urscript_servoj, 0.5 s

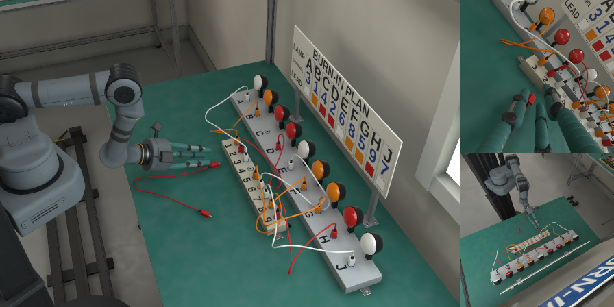R joints -73 106 82 121 23 -108 118, 553 -67 851, 86 -31 -41, 39 -12 91, 30. Torso joints 817. Base. Camera -202 -961 1945, 51 52 -68, 71 -71 -2
servoj([-1.2676, 1.8424, 1.4365, 2.1149, 0.3997, -1.8882, 2.0682])
rq_move(195)
set_torso([0.817])
set_base([0.000, 0.000, 0.0000])

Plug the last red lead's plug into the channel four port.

servoj([-1.2334, 1.8269, 1.4791, 2.0646, 0.3768, -1.8624, 2.0646])
set_base([0.000, 0.000, 0.0001])
